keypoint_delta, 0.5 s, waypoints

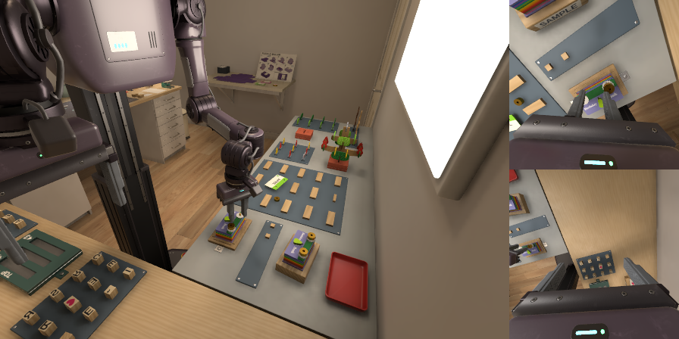R -226 230 234, 0 100 0, -54 0 -84, 110. L -35 514 563, 1 100 0, -85 1 -53, 33. Base. Camera 595, 2 53 85, 100 -3 0

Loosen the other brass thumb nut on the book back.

R500500500501501499501501499 L482519477492500526507500472 B500500500
